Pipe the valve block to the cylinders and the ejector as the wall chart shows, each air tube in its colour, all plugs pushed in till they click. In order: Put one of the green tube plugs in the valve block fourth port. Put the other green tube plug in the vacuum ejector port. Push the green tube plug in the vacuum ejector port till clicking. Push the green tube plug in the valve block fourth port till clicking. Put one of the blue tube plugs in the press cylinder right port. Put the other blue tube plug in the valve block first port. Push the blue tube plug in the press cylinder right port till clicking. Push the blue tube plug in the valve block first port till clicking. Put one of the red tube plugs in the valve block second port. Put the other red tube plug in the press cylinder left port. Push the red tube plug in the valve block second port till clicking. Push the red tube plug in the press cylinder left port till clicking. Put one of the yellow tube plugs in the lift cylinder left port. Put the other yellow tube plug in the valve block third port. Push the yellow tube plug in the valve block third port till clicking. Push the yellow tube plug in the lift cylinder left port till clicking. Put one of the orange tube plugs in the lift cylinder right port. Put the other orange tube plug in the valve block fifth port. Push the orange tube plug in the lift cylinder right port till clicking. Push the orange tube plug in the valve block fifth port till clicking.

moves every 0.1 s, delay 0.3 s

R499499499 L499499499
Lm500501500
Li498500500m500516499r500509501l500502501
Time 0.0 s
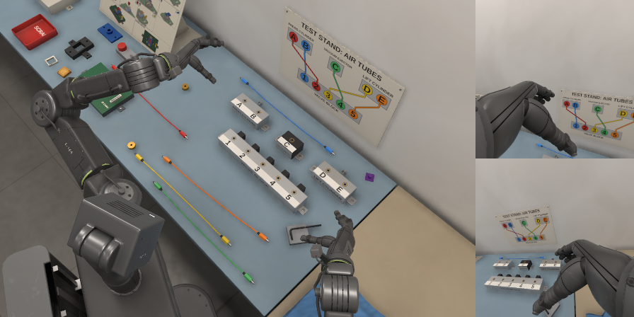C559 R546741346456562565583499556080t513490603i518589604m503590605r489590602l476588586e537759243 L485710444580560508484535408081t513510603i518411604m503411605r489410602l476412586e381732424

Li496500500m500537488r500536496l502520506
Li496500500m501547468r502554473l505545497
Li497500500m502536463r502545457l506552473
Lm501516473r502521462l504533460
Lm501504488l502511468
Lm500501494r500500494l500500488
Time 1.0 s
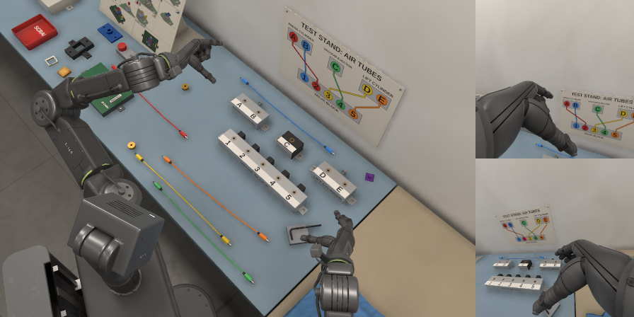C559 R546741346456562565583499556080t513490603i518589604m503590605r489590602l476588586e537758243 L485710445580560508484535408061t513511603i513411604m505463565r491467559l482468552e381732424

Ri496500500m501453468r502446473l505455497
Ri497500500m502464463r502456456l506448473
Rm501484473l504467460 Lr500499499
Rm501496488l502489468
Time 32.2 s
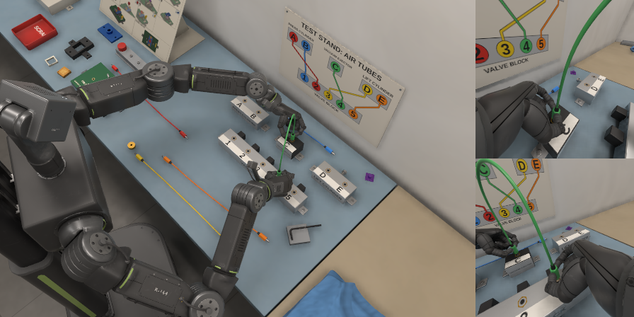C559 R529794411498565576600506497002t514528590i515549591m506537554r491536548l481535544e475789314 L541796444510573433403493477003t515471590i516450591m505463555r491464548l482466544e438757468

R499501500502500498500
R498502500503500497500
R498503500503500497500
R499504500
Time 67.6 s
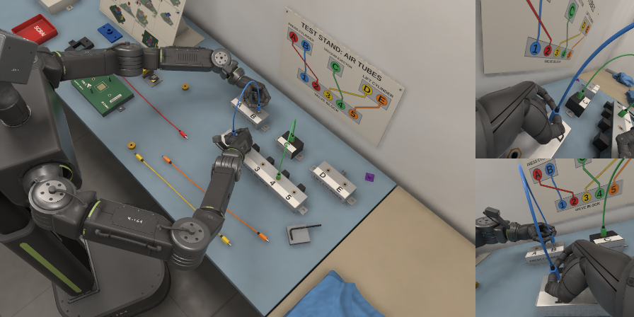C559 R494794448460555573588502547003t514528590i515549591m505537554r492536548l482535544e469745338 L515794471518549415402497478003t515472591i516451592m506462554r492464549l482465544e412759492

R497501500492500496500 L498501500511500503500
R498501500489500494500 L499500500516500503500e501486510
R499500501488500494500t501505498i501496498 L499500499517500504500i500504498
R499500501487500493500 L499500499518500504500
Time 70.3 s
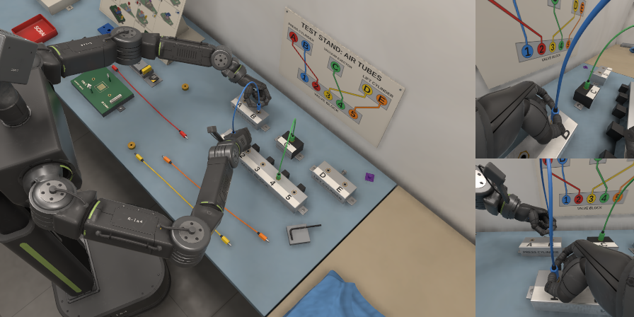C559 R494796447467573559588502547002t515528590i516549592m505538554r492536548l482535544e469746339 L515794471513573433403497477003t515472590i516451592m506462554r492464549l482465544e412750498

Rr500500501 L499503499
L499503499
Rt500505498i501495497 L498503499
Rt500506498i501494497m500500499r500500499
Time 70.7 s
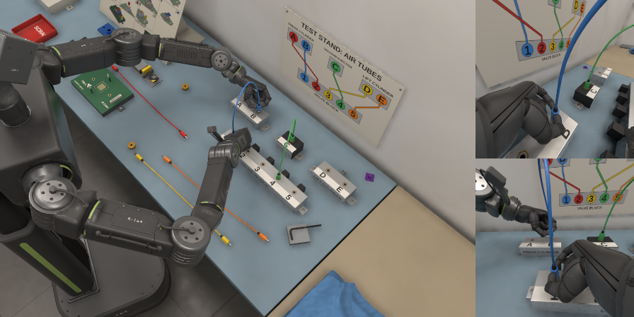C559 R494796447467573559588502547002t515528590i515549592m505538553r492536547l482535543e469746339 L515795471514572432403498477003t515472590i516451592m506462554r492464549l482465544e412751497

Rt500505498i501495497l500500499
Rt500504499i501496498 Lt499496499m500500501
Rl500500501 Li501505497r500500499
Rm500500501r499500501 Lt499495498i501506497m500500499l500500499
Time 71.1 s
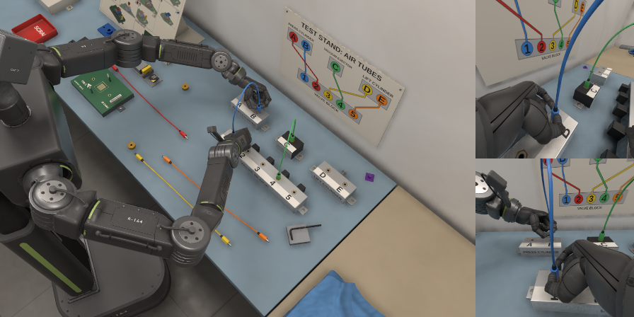C559 R494796447467573559588502547002t515528590i515549591m505538554r492536548l482535544e469746339 L515796471514572432403498477003t515472590i516451591m506462554r492464549l482465544e412752497

Lt500494497i501507496
L499500500501500500500t500493497
R499500500 L499500500502500501500t500492497i501508496r500499499
hold
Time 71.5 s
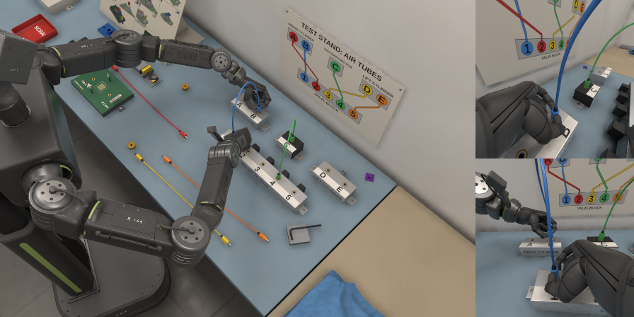C559 R494796447467573559588502547002t515528590i516549591m505538554r492536548l482535544e469746339 L515796471514572432403498477003t515472590i516451591m506462554r492464548l482465544e412752497

hold
hold
hold
Rt500505498i501495498l500500499 L499498499
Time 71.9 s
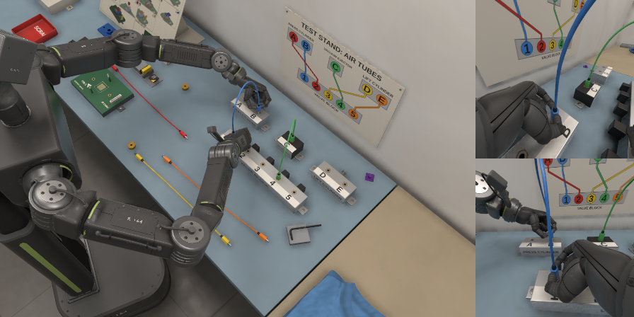C559 R494796447467573559588502547002t515528590i516549591m505538555r491536548l482535544e469746339 L515796471514573433403498477003t514472590i515451591m506462553r492464547l481465543e413751496

Rt500506497i501494497m500500499r500500499 L499496499
Rt500507497i501493497 L499494499
Ri501493496l500500499 L498493500t500495498i501506497
Rt500508496i501492495m500500499 L498494500t500497499i501504498
Rr500501499 Lr500501501
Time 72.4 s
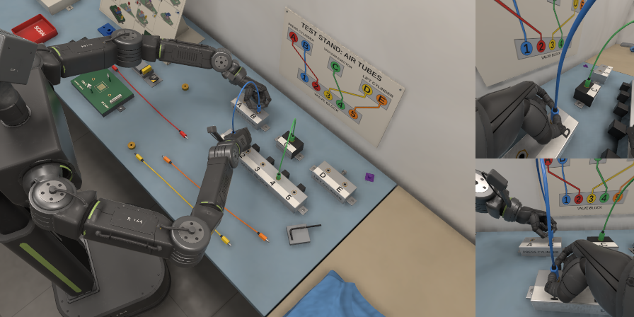C559 R494796447467573559588502547002t515528590i516549591m505538554r491536548l482535544e469746339 L515796471514573433403498477003t514472590i515451591m506462553r492463547l481465543e413751497

Rt500506497i501494497 Lm500500501l501500501
Rt500507497
Ri501493497
Rt500505498i501495498
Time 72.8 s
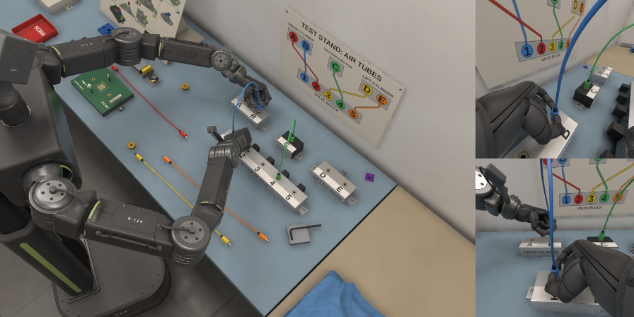C559 R494796447467573559588502547002t515528590i515549591m505538553r491536547l481535543e469746339 L515794471514573433403498477003t514472591i515451591m506462553r492464547l481465543e412750497

Rt500504498i501496498
Rt500505498i501495498r500499501 L499500499499500500500
Rt499503499i500496498 L499500498497500501500
Rm500500501l501500501 L499502498
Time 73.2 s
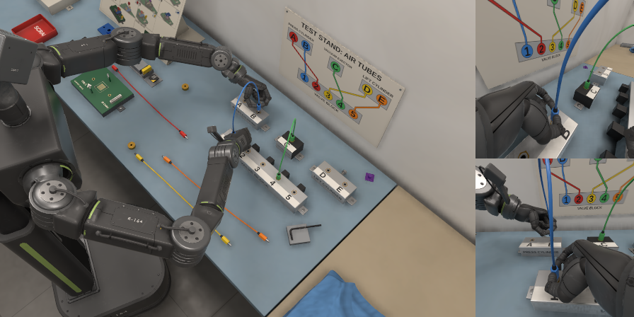C559 R494796447467573559588502547002t515528590i515549591m505538553r491537547l481535543e469746339 L515794471514573433403498477003t514472591i516451591m506462554r492464548l482465544e412750497

Rt500504498 L499503499
Rt500505498i501495498 L498504499
Rt500506497i501494497 L498503500
Rt500507497i501493496m500500499r500501499l500500499
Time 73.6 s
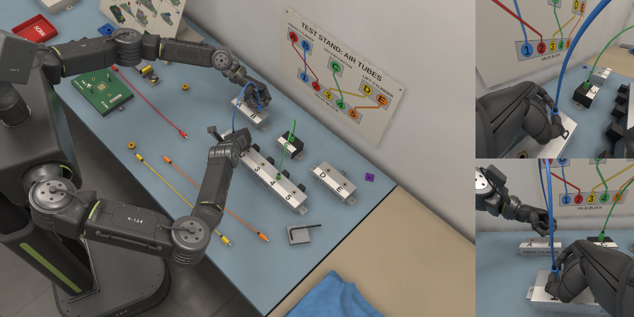C559 R494796447467573559588502547003t514528590i515549591m505538553r491536548l481535543e469746339 L515794471513572432403496478003t514472591i516451591m506462554r492464548l482465544e413751497

Rt500508497 L499501500
Ri502492496
Lt501496499m500500501
Rt501508496 Lt501495498i501505497
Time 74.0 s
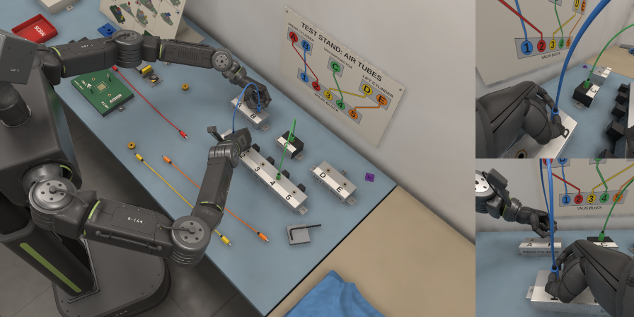C559 R494796447467573559588502547002t514528590i515549591m505538554r491536548l482535543e469746339 L515796471513572431403496478003t514472591i516451591m506462554r492464548l482465544e413751496

Rt500506498i500494497 Lt501494498i501506497m500500499l500500499
Rt500503499i499497498 L498500499501500500500t501493497r499500499
Rt500504499i500496498m500500501l500500501 L498500499504500500500i501507496
Rt500505498i501495498 L498500499505500501500t500492496i501508495r500499499
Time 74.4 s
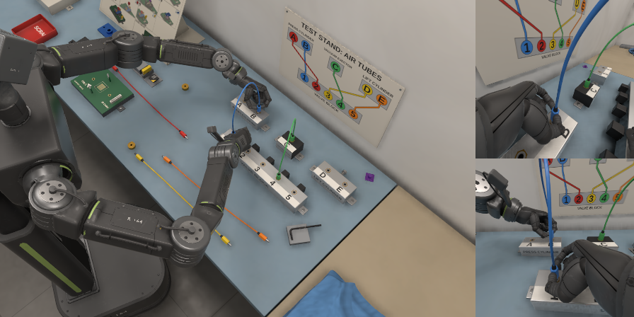C559 R494796447467573559588502547002t514528590i517549591m505538553r491536547l482535543e469746339 L515796471513572431403496478003t514472590i516451591m506462555r492464548l482465544e413752496

Rt500506497i501494497 Li501508496m500500499
Ri501493497m500500499
Rt500507497i501493496l500500499
Rt501508497i502492496
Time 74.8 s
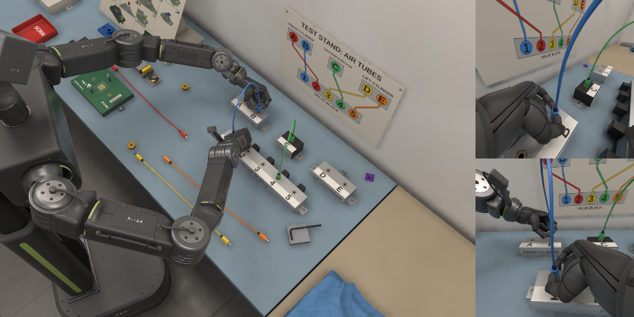C559 R494796447467573559588502547002t514528590i515549591m505538554r491536547l481535543e469746339 L515796471513574434403497477003t515472590i516451591m506462553r491464547l482465543e413751496

hold
Rt501509496i502491495 Lt501491496i502509495
R499501500t501512494i502488493 L498502500t502484491i503515490m500500501
R498503500t501510495i501490495 L498504500t503478486i504520485
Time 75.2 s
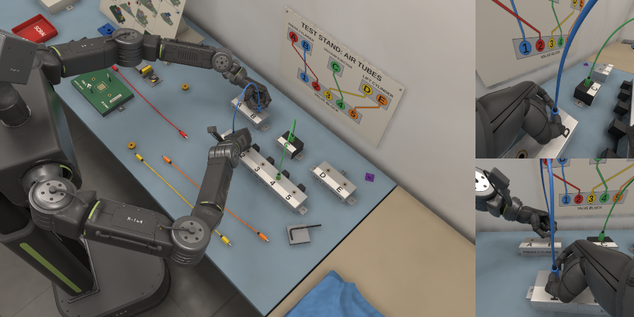C559 R494796447467573559588502547002t514528590i515549591m505538553r491536547l481535543e469746339 L515796471512575435403496477003t514472590i515451591m506462553r492464547l482465543e413750496

R498505500t501511494i502489494 L498505500i504520485
R499506499t501514493i503487492 L498505500
R499505499t501516491i501485490 L498505500t503478486m500500499
R498504499t502518490i501484489 L497505500
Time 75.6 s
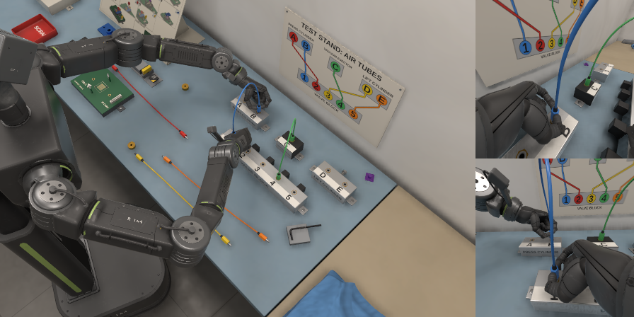C559 R494796447467573560588502547002t515528590i515549591m505537553r491536547l481535542e469746340 L515796471512575435403496477002t515472590i516451591m506463553r492464547l482465543e413750496

R497504500t502520488i503481486 L497505499
R497503501t503521486i505480484 L497504498
hold
R498502500 L498504499
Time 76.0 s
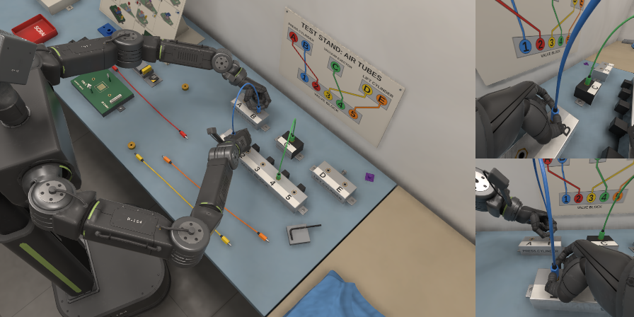C559 R494797447467573560588502547002t515529590i516549592m505537553r491536547l481535542e468747339 L515797471512575435403497477002t515472591i516451591m506462553r492464547l482465543e413751496

Ri505479484
hold
hold
R498500500t503517490i504482488 L498501499t502482489i503517489
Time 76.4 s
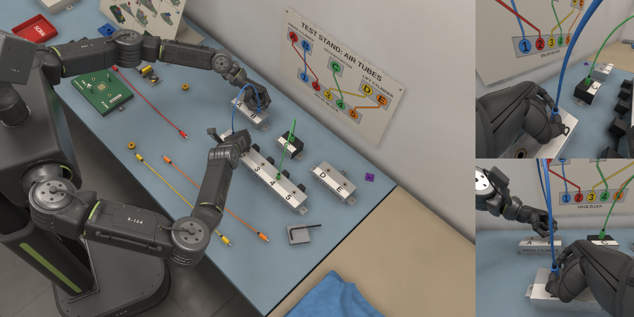C559 R494798447467573560588501547002t514529590i515550592m505537553r491536547l481535542e468747340 L515797471513575435403497477002t515472591i516451591m506463552r492464547l482465543e413751496

R497498500t501507497i501492496 L499498499t501492497i501507497
R497493500t500499500i500501500 L499494500500500499500t500501500i500500501
R498488500501500500500t500498500 L498489500499500498500i500499500e499495504
R498485500501500499500t500497500i500502500 L498486500499500496500t500502500i500498500e498495506
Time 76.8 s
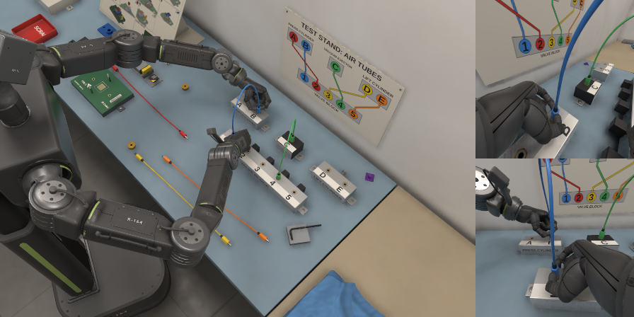C559 R494798447467573560588501547001t514529590i515550592m505537553r491536547l481535542e468747339 L515797471513575435403497477002t515472591i516451591m506463552r492464547l482465543e413751496

R499485499501500498500t500497500i500502500 L497486500498500496500t500503500i500497499
R499490499t500496500i499504500 L498490500t500504500i500496500
Rt500497500m500499502r500500501l500500501 Lt500503500i499496500m500501504r500500502l500501502
Rm500500505r500498505l501498504 Lm500500505r500502505l500501504
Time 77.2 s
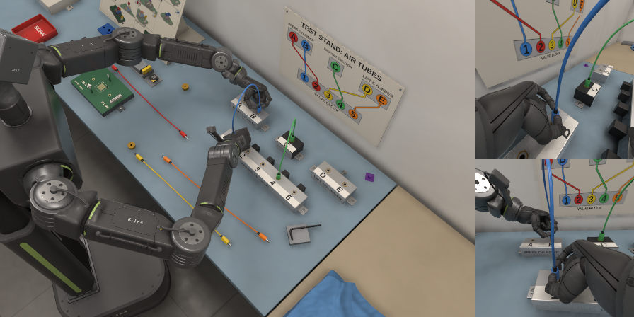C559 R494795447467573560588501547004t514527590i515551592m505537553r491536547l481535542e468746339 L515795471514574435403498477004t515473591i516450592m506463552r492464547l482465543e412750498

Rm500500506r500499503l501499503 Lm500500505r500501503l500502504
Ri500500499m500500505r500498505l501499505 Lm500500505r500502505l500500502
Rm500500505r500499504 Lm500500505r500501504l501501502
Rl500499503 Ll501501502
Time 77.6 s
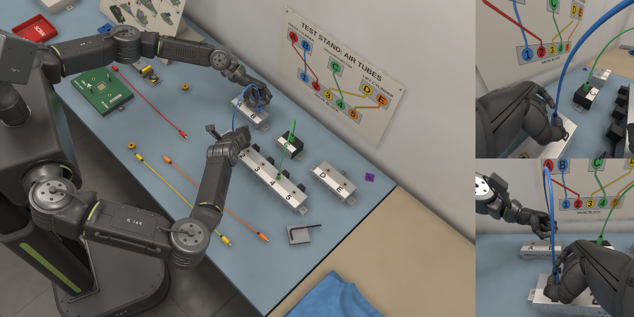C559 R494793447468573560588500547009t514524590i514555592m505537555r492536549l481534544e469746338 L515793471515573434403500477009t515476591i515445591m506463556r492464549l482466545e412749499

R499500499l500500501 L498500499
Rt500504500i500495500m500500501r500500502l500500501 L498501499t500495500i500505500r500500501l500500502
Rr500500501
Rt500504500
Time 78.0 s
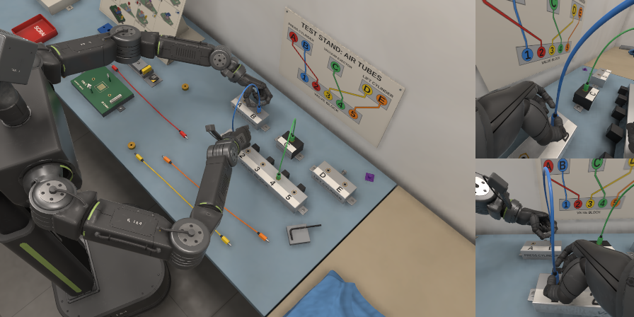C559 R494793447468573560588500547009t514524590i514555591m505537561r492534554l482533549e469746338 L515793471515573433403500477010t515477591i515445591m506463561r492466554l482468548e412749499

R499500500i500496500 Li501504500
Lt500499500i500503500
Rt500501500 Lt500499500
Rt500502500i500499500 Lt500501500
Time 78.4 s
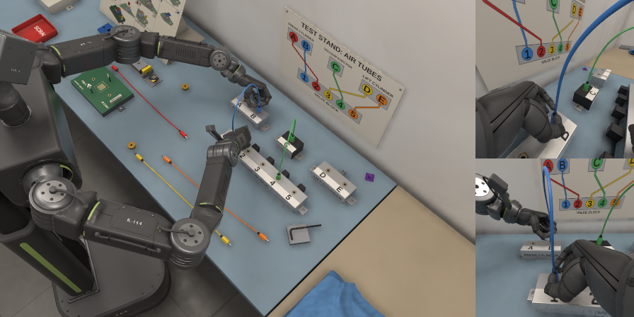C559 R494793447468573560588500547004t514527590i515551592m505537562r492534555l482533550e469746338 L515793471515573433403500477003t515472591i515450591m506463562r492466555l482468550e412750499

Rt500499500i500499500 Lt500499499i500503499m500501499r500500499l500499499
Rt501501499i501497499m500500499r500500498l501500499 Lt500498499m500500498r500500498l500500498
Rt500499500i500499500m500500501r500500501l501500501 Lt500498499m500500497r500500497
R499500500t500503500i500498499m500500499r500500499l501500500 Lt500498499i500502499l500500498
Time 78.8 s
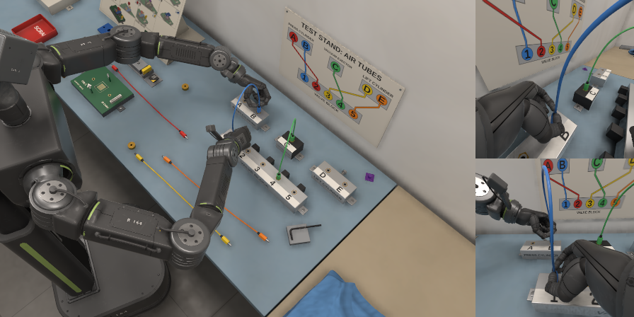C559 R494793447468573560588500547001t514529590i515548592m505537562r492534555l482533550e469746338 L515793471515573433403500477001t515471591i515452592m506463562r492466555l482468550e412750499

R499502500t500503500i500498499m500500498r500500498l500500499 L498502500m500500498r500500498
R500505500l500500498 L498504500r500499498
R500507501m500500497r500500498l500500498 L499507500l500499499
R500509501t500502499r500501498l500500498 L500509500
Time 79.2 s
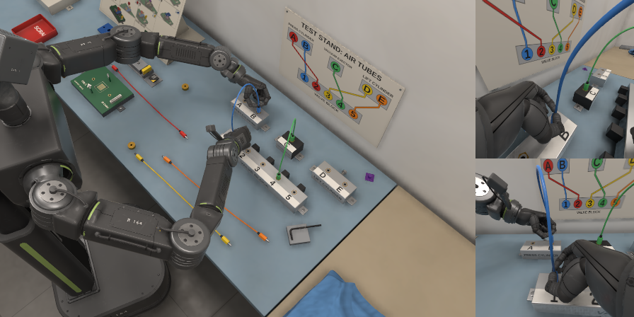C559 R494793447468573560588500547000t515529590i516547592m505537562r492534555l482533550e469746338 L515793471515573433403500477000t515470590i516454591m506463559r492466553l482467548e412750499

R501512501m500500498 L500511500m500500499
R501513501l500501499 L501513500
R501514501 L501514500
R501514501
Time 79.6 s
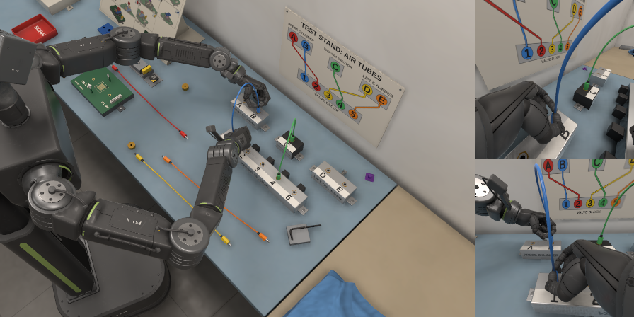C559 R494794447468573561588499547000t515530590i516547591m505537558r492534552l482533547e469746339 L515794471516573433403500477000t515471589i516454591m506463558r492465551l482466547e412750498

L501513500
hold
hold
hold
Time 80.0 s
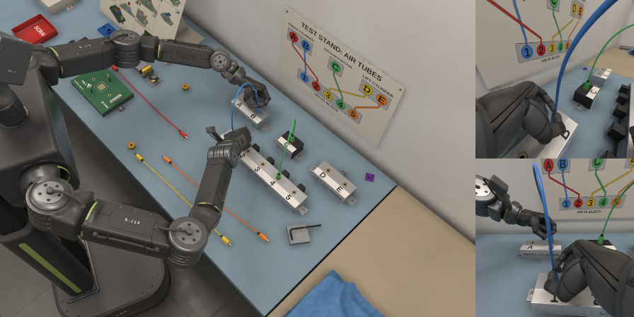C559 R494795447468573561588499547000t517529589i516546589m505537558r492535551l482534546e469747340 L515795471516573433403501477000t517471589i516454589m506463557r492465551l482466546e413751496

L499508500
R500507500 L499506500
R499504500 L499504500
R499501500 L498501500
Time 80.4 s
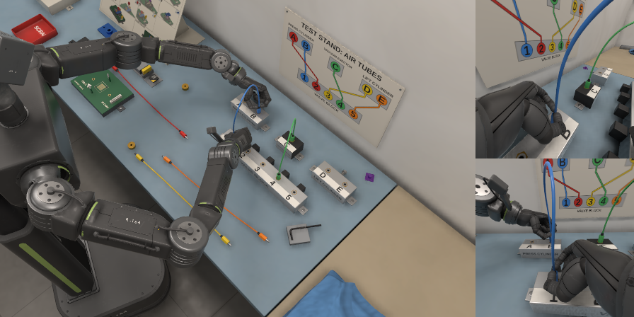C559 R495795447468573561588499547000t517529589i516547590m505537558r492535551l482534546e469747340 L516796471516573433403501477000t517471589i516454589m506463557r492465551l482466546e413752495

R499498500 L498498499
R499497500 L498496499
R499494499e501494499 L498494500
R501489493t499500500i500502500m500500501r500500501l500499501e502488496 L497488506t499500500i500498500m499500501r500500501l501500501
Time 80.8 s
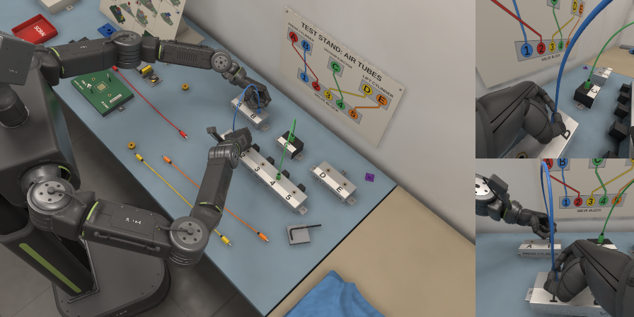C559 R495795447468573560588499547000t517529589i516546590m505537557r492535551l482534546e469747340 L516796471516573433403500477000t517471589i516454590m506463557r492465551l482466546e413752496

R504483486t499495501i499508501m500499503r500500502l500500501 L495482513t499505502i499492501m499501503r500500502l501501502
R506479481t499492501i498512501m500500505l500500501 L493477519t499508501i498488501l500501503
R507478479t499492501r500500502l500500501 L491476521t499508502m500501503l500501502
R507477479t500495500l500500501 L491476522t499505499m500500502r499500502
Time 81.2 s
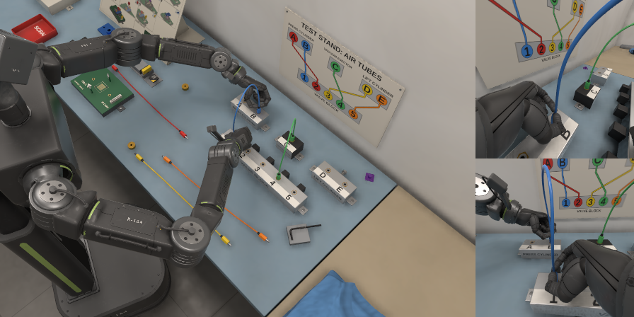C559 R495794447468573560588500547000t515529590i516546591m505537558r492535551l482534547e469745339 L516794471515573433403500477000t515471590i516454591m506463557r492465551l482466547e412751498

R508479480l500500501 L492477521t500502499m500499502l500500501
R505484486r500500501l500500501 L494484515
R502491492
Rr500499501 L498496503r500501501
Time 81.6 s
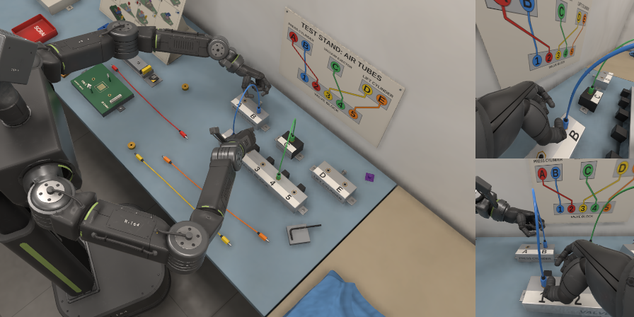C559 R498787441468573560588500547013t514521591i514558592m505537562r492535554l482534548e469739333 L514787478516573434403500477013t514479591i514443592m505464561r492465553l482467549e409747502

Rl501500501
hold
hold
Rl500499501
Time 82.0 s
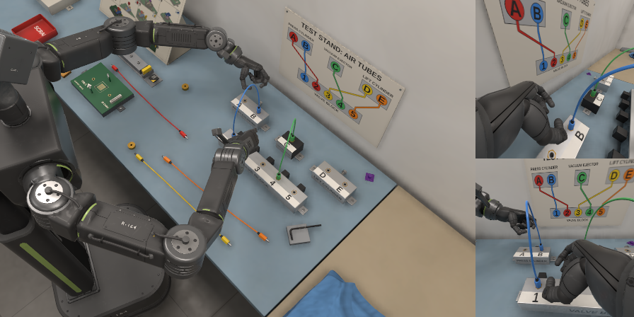C559 R499783437468573560588500547014t514521591i514558592m505537562r492534555l482534549e468736330 L513783482515573433403500477014t514479590i514442592m505463562r491466555l482467550e408746504

hold
R499500500 L499500499
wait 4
R499498499 L498497500e503497498
R499494499e501494502 L498493500e502492498
R499488500e501488502 L498487500e502486498
R498482500e501482502 L498481499e502481498
